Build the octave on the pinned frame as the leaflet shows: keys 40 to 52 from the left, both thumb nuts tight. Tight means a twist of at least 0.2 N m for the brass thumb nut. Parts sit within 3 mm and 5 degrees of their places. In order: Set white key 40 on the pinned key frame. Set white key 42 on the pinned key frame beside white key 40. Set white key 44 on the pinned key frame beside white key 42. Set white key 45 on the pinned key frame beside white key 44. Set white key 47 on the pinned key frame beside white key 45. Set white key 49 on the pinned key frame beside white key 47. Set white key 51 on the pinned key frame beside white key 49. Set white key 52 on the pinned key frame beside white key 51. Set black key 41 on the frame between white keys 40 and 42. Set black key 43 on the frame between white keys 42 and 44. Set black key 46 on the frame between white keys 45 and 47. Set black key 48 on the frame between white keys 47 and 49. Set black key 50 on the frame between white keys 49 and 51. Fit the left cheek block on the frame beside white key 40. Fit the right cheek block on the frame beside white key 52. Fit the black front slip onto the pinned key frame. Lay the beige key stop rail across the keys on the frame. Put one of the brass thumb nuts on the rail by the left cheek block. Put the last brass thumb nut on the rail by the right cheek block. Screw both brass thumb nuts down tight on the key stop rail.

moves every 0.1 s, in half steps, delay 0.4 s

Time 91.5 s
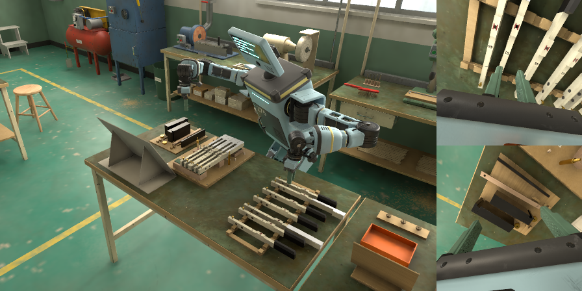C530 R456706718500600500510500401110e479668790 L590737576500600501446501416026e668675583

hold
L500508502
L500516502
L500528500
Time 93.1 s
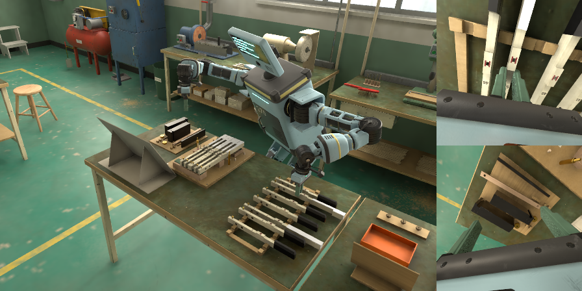C530 R456706718500600500510500401110e479668789 L600752572501600501436501423012e671674586

L464410523502488500500e492508489
L435402542502478500500
L408410558500468500500
L392436570500462500500
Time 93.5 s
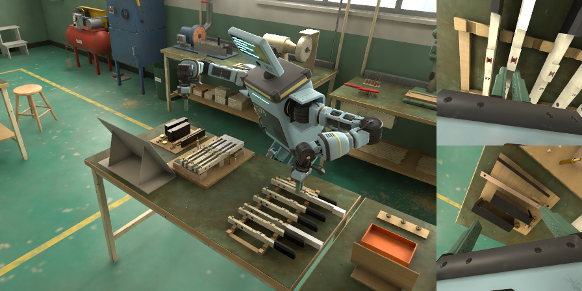C530 R456706717500600500510500401110e479668789 L600747572500600501436501423012e672674587

L385464575502460500500
L385486575502460500500
L385496575502460500500e339506444
L385500575500460502500e338502462
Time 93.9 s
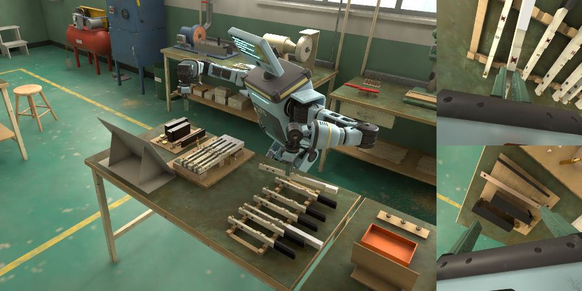C530 R456706718500600500510500401110e479668789 L584728582500600500452500412012e664675579

L385498575500458502500e335498482
L387500577502458500500
L387500575502460502500
L387502575500460502500
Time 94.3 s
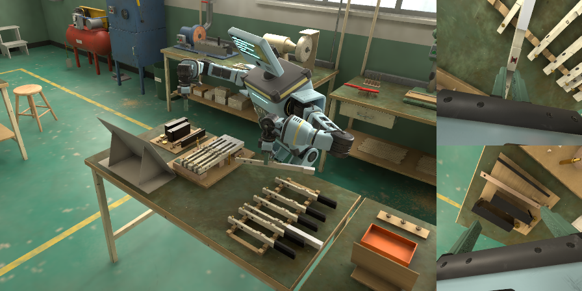C530 R456706717500600500510500401110e479668789 L560725597501600501480501402012e632677563

L387500575500460500500e360496543
L387498575500460500500e370494552
L387498573500458502500e381494562
L387502573502458500500e390498570
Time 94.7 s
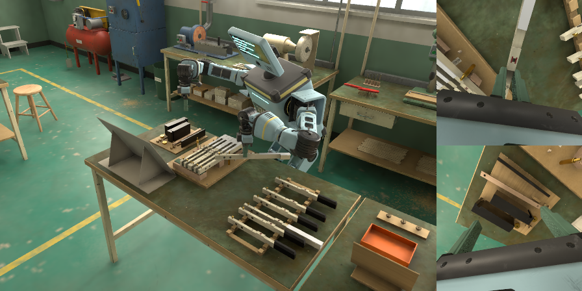C530 R456706717500600500510500401110e479668789 L535725613500600500510500401012e597678562

L387500573502460500500e399496577
L387500573500460502500
L388502571500460502500
L396514567500462500500
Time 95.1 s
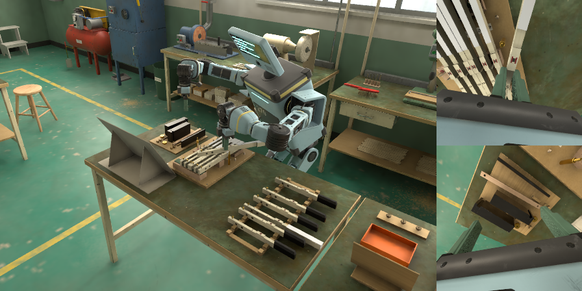C530 R456706718500600500510500401110e479668790 L511725629501600500540499408012e568677573

L410526557500468500500
L440530537500478502500
L467526517500488502500
L487516504
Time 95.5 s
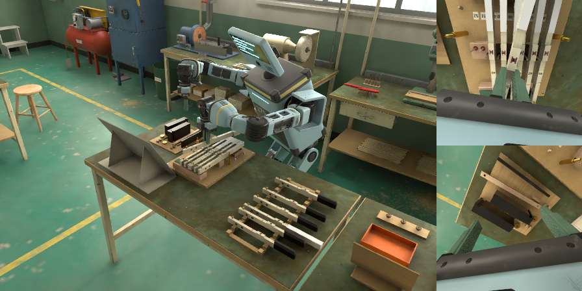C530 R456706718500600500510500401110e479668789 L487725645501600500565499424012e547676592

hold
hold
hold
hold
